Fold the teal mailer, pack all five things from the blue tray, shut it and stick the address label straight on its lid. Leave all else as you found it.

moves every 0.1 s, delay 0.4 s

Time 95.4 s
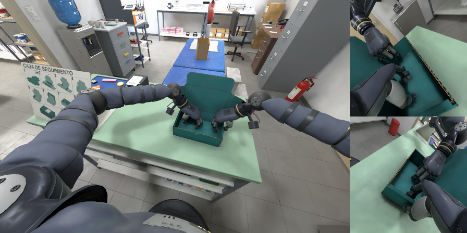C548 R552625339511599498405511531007t516535622i522557623m506557622r490543555l478541552e615564272 L517631350500600501405500530037t515478623i523426624m506427625r490459564l478461558e423572331 E516549

Rt504535481i498489495l500501499
Rt505536480i499489494m500492495r500500502
Rt504535481i499489495m500493496
R504524500t503529487i499493497m500496498
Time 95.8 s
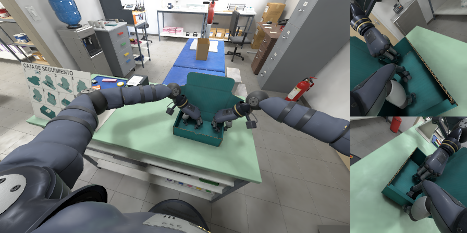C548 R552626339515599498406515530003t516535623i522553622m505553621r490543554l478541552e614563274 L517631350500600501405500530037t514478623i523426625m506427625r490459564l478461558e423572331 E516549

Rt502524490i498496498m500498499r500500502
R504525500t502521492i499498499m499500500
R504526500t501519493i499499499m500501500
Rt501518494m500502501
R505525499t501517494i500500501m500502501
Ri500501501m500502501
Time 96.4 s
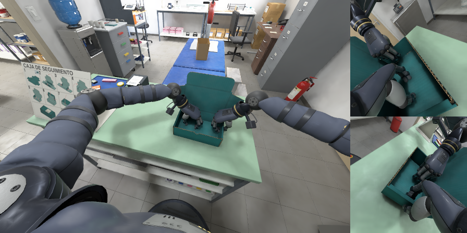C548 R552626340515599498406515530004t516534623i522553622m506553621r490543554l478542551e614563274 L517631350500600501405500530037t514478623i523426625m506427625r490459564l478461558e423572331 E516549

Rt501517495
Rt501516495
hold
Rr500500502
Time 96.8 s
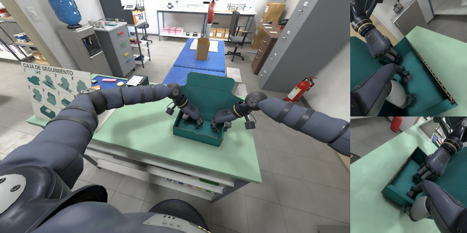C548 R552627340516599499406515530007t516532623i522554622m506555621r490543552l478542551e614564274 L517631350500600501405500530037t514478623i523426625m506426625r490459564l478461558e423572331 E516549

R506516499497501504500t500509498i501507502m500507502l501499501
R506508498497501506500t499489501i502522503m500522504r500498507l501498505
R506503499498502508500t499473501i502534503m500528504r500498509l501499505
R506500499500502509500t499469500i501530500m500528501r500498513l501498507
